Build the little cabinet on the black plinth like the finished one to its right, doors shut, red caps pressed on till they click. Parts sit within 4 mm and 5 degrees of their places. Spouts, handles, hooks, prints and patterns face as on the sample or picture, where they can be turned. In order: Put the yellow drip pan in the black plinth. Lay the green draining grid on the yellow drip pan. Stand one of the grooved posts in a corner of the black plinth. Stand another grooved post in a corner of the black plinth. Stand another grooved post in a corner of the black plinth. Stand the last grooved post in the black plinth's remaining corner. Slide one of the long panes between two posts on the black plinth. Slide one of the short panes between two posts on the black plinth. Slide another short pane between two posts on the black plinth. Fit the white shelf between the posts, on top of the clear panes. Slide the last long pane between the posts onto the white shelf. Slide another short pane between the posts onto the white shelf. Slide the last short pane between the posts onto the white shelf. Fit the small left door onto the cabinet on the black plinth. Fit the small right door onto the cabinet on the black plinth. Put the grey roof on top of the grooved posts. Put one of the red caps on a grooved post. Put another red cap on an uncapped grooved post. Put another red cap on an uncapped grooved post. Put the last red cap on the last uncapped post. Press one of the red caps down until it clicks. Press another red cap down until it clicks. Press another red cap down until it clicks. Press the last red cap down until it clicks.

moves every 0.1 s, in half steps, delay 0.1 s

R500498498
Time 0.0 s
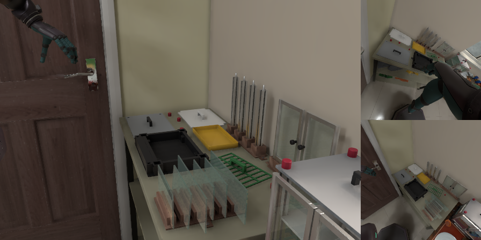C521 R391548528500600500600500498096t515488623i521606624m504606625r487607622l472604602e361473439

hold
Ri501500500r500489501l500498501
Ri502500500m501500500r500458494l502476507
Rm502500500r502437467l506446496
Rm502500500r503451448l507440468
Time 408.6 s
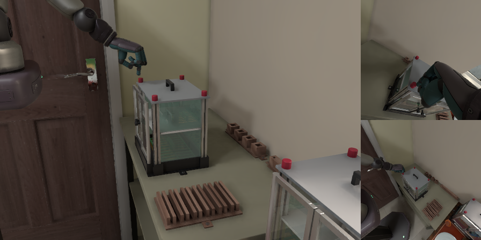C521 R463557518521598502597479511000t521544581i517548625m506544574r490540566l478539560e360454504

R500522500
R500528500
R500530498
R500530496
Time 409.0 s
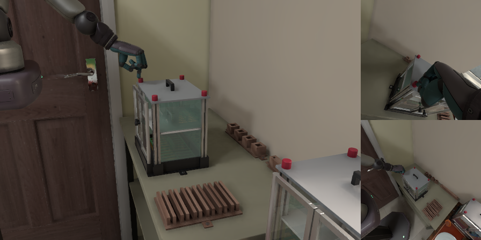C521 R463560519520598503597479511000t521544581i517547624m506544574r490540566l478539560e361456505

R498530496
hold
R498530496
hold
Ri500503501
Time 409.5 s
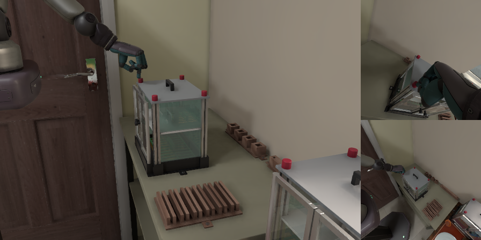C521 R463560519522598504597478511000t521544581i517546624m506544574r490540566l478539560e362456506

hold
R498522496
R498510496
R498484498
R498448500
R494422521i499500500
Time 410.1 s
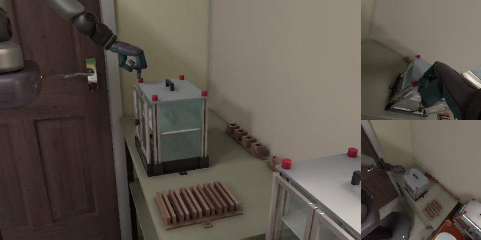C521 R463560519520598503597479511000t521544581i517549625m506544574r490540566l478539560e361456506

R484412548e452476456
R472426583i500499500
R465440614
R462450628
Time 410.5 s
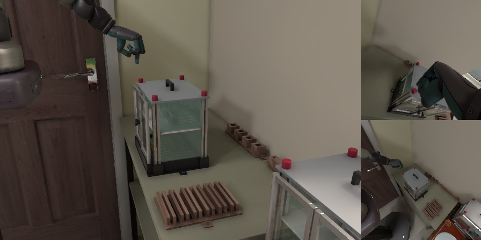C521 R460547527520598503597480511000t521544581i517548625m506544574r490540566l478539560e355452499

R460456628
R464464610
R472474583
R483482554
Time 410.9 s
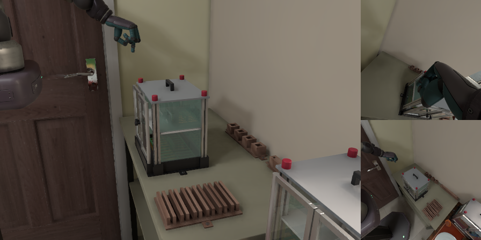C521 R454541547520598502597480511000t521544581i517548625m506544574r490540566l478539560e348457501

R491490527
hold
hold
R500500498
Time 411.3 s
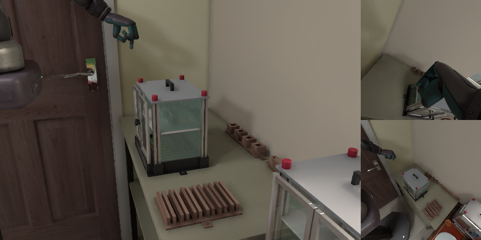C521 R453539552520598502597480511000t521544581i517548625m506544574r490540566l478539560e346459502

hold
hold
hold
hold
R502500496
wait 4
Rt499501507i499509502m500500504r500500501
Rt498492529i499527505m499503521r500498513l501498505
Rt495468542i500540503m498523542r499507537l500500526
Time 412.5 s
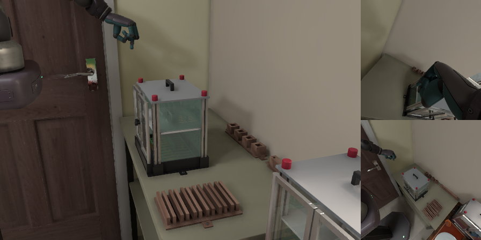C521 R453539552520598502597480511000t521544582i517550625m506543575r490540567l478539560e347459502

Rt495449532i503540498m498555543r497544552l497525546
Rt497456513i502529495m499551526r498561539l493555539
Rt499474500i502519496m500532507r499550515l495557515
Rt499489498i503511497m500516500l499534497
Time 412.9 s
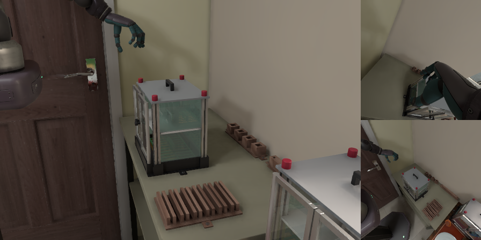C521 R453539552520598502597480511079t516499625i518594627m504590625r488578622l474564608e347459502

Rr500512498l501515495
Rl500507497
Rl499505498
Rl499504498
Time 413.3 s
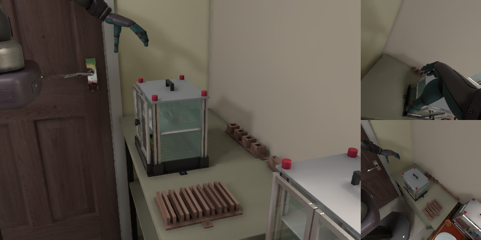C521 R453539552520598502597480511096t515488623i521605624m504606625r488605622l473600604e347459502

hold
hold
hold
hold
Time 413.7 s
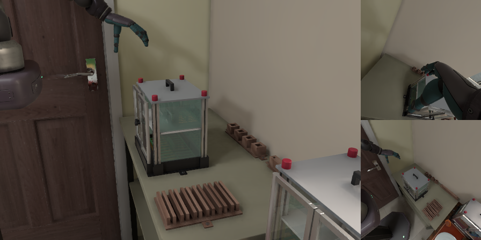C521 R453539552520598502597480511096t515488623i521605624m504606625r488606622l472604602e347459502

hold
hold
hold
hold
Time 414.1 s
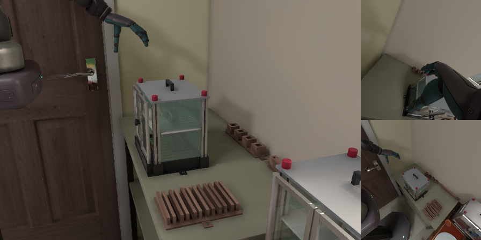C521 R453539552520598502597480511096t515488623i521605624m504606625r488606622l472604602e347459502

done
